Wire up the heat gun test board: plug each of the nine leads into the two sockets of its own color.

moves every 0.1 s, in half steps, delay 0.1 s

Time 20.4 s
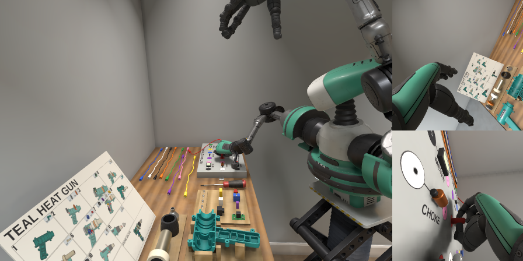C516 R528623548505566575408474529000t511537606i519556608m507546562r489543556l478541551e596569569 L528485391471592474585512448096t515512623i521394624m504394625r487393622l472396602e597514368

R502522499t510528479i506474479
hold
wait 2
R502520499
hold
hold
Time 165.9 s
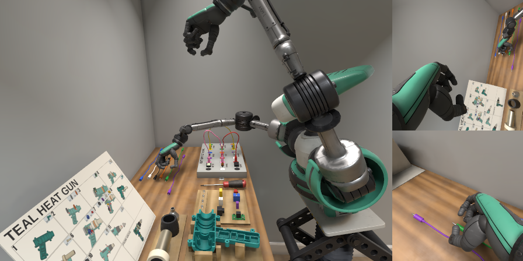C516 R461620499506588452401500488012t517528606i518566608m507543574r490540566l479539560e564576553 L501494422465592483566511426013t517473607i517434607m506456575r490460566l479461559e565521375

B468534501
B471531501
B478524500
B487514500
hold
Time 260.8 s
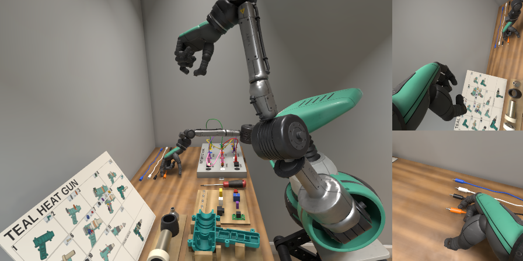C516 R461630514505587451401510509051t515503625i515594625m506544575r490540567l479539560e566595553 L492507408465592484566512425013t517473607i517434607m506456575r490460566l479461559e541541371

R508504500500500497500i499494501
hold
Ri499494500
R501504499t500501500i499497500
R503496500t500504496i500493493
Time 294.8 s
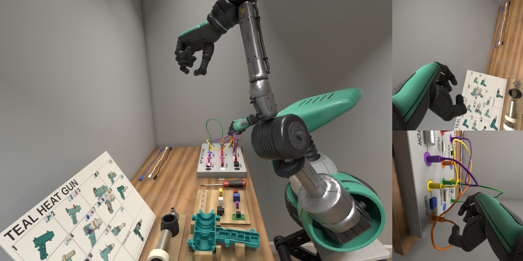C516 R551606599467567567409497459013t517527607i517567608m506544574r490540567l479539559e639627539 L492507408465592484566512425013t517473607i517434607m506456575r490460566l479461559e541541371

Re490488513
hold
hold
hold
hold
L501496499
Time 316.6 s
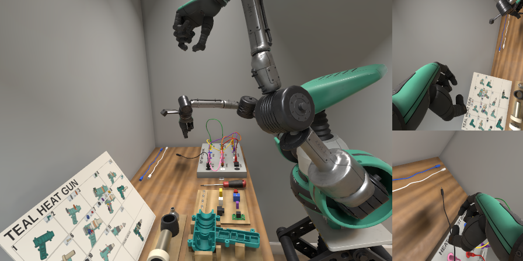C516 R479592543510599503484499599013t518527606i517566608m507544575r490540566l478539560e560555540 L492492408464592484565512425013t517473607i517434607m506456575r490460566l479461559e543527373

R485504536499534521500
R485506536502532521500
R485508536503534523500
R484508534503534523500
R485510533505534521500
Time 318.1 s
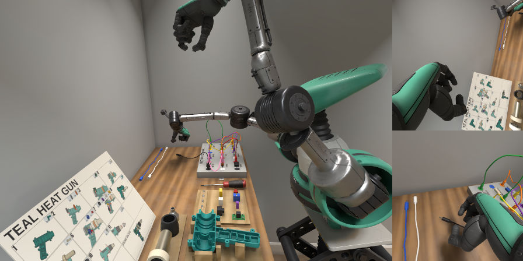C516 R464610572466588532569500572013t518527606i517566608m507544575r490540566l478539560e546569531 L492492408464592484565512425013t517473607i517434607m506456575r490460566l479461559e543527373

R485558533
R496522513
R501498501501498501500
hold
hold
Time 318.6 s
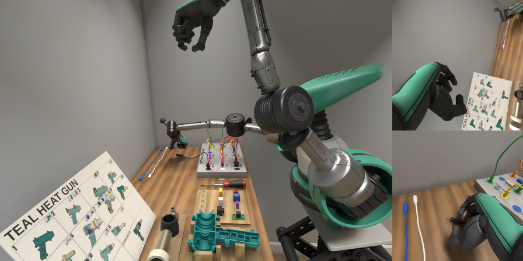C516 R461620578466588533570501571013t518527606i517566608m507544575r490540566l478539560e544574528 L492492409464592484565512425013t517473607i517434607m506456575r490460566l479461559e543526373

R507526510500498500500
R516552521500494500500e519510529
R520566525500494500500e523514531
R519558521500494500500
R511548511
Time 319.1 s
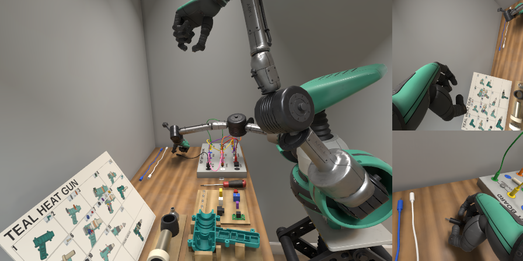C516 R464630582464588532568500574013t518527606i517566608m507544575r490540566l478539560e548577534 L492492409464592484565512425013t517473607i517434607m506456575r490460566l479461559e543527373

R504534504
R501518499
R500506497
hold
R499506499t499501500i499500501
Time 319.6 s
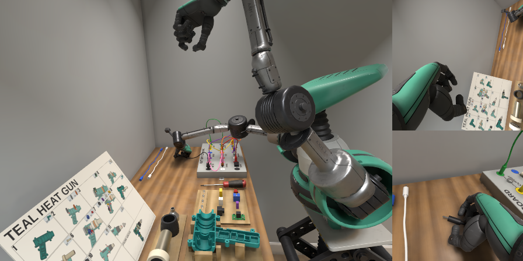C516 R465636583464588532567500574012t518527606i518566607m507544575r490540566l478539560e548579534 L492492408464592484565512425013t517473607i517434607m506456575r490460566l479461559e543527373

Rt500503500i500498501
Rt500505500i500496501
hold
Ri500496501
Rt499502500i500496501
Ri500496501
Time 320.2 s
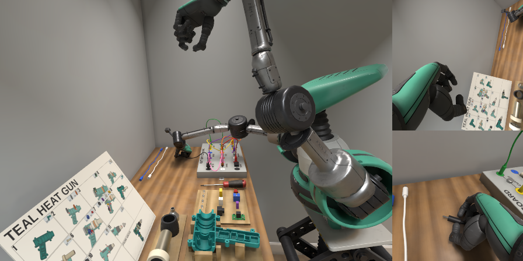C516 R465635583464588532567500574006t518532606i518562607m507544575r490540566l478539560e548579534 L492492408464592484565512425013t517473607i517434607m506456575r490460566l479461559e543527373

Rt499502500i500496500
Rt500503500i501496500
Rt500502500i500500501
Rt500501499i500498499m500500499
Rt500504498i500495498m500500497r500500497l501501498
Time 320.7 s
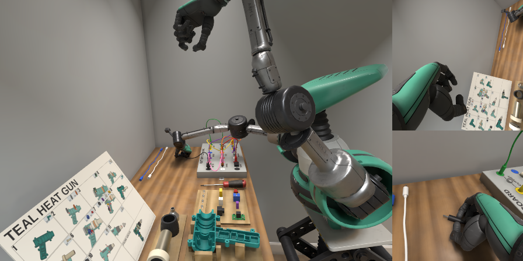C516 R465635583464588532567500574002t518535606i519559607m507544575r490540566l478539560e548579534 L492492408464592484565512425013t517473607i517434607m506456575r490460566l479461559e543527373

Rt500506497i501493497
R499504499m500500497r500500497l501500497
R499498499m500500497r500500497l500500498
R499488499m500500497r500500497l500500498
R499476499m500500497r500500497l500500498
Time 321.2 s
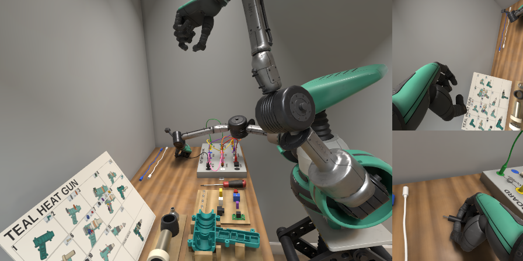C516 R465636583464588532567500574001t518535605i519557607m507544570r490540562l479539556e548579534 L492492408464592484565512425013t517473607i517434607m506456575r490460566l479461559e543527373

R500466500t501504499i501496499m500500497r500500497l501501498
R501456499t500502499i500498499m500500497l500501498
R503452500m500500497r499501499l500501498
R501464501m500500499r499502499
hold
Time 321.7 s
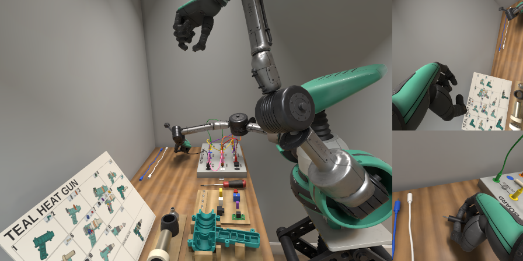C516 R465626583464588532567500574001t517535606i518558607m507544565r490540558l479541553e549575535 L492492408464592484565512425013t517473607i517434607m506456575r490460566l479461559e543526373

R500498500
hold
hold
R500472477496486496500
R499448458491472489500e529462519
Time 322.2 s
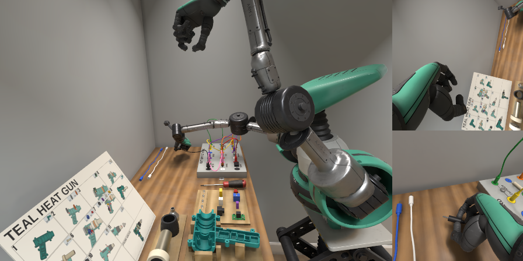C516 R465625582464588531566500575001t517535606i518558607m507544565r490542558l479541553e550574536 L492492409464592484565512425013t517473607i517434607m506456575r490460566l479461559e543527373

R499438449490464487500i501497499l500500501e527458521
R501448453491464486500e526468517
R499456458491464486500e523476514
R498460459493464485500
R497464460493462485500
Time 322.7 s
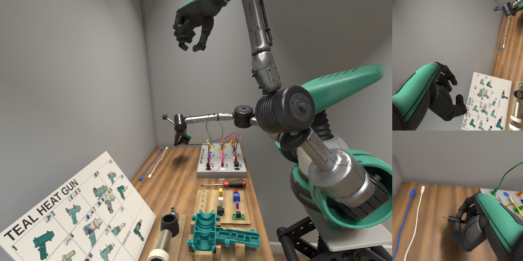C516 R465612570468594514540500592001t517535606i519558608m507544565r490542558l478541553e556565540 L492492408464592484565512425013t517473607i517434607m506456575r490460566l479461559e543526373

R499468460496462485500
R498470462496464485500
R498474462496464485500
R498476462498464484500
R499478460498464484500
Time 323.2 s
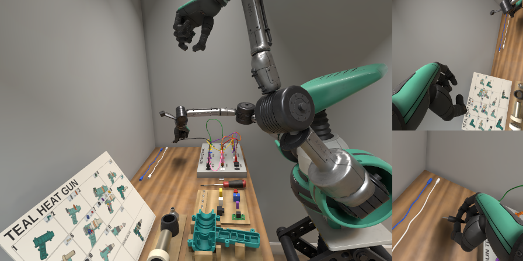C516 R465604559480598501509500600001t517535606i519558608m507544565r490542558l478541553e559562541 L492492408464592484565512425013t517473607i517434607m506456575r490460566l479461559e543527373

R499480460500464486500
R499480460501464484500e501486496
R499484460503464483500e503484494
R499486458503464483500
R499484458504464484500
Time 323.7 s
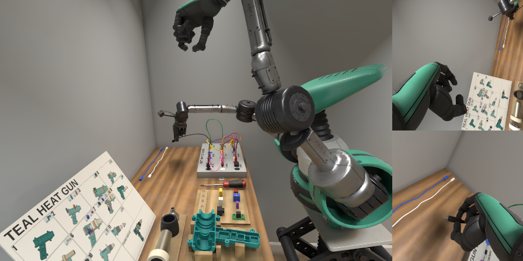C516 R465600549494600498477500597001t517535606i519558608m507544565r490542558l478541553e559559540 L492492409464592484566512425013t517473607i517434607m506456575r490460566l479461559e543526373

R502486458505464486500
R502488458507464487500
R502488458507464487500
R504490456507464487500t501502500m500500501
R505490457508464486500
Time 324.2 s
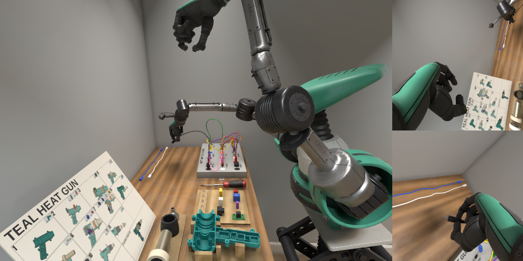C516 R466596538507600504447500585001t517535606i519558608m507544565r490542558l478541553e559557540 L492492409464592484565512425013t517473607i517434607m506456575r490460566l479461559e543527373

R506492456510464487500e500486494
R506490456511464489500
R509490456511464489500
R511492455511464489500
R512492453513464490500
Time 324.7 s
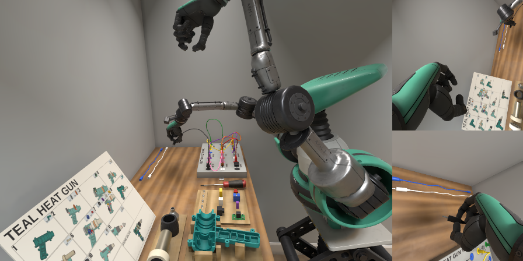C516 R468594528515597517423500564002t518534606i519558608m507544566r490542558l478541553e559555539 L492492408464592484565512425013t517473607i517434607m506456575r490460566l479461559e543527373

R513492455513464493500
R516492454513464493500
R520492453513464493500e510488501
R523492450514464494500
R526492450515464496500
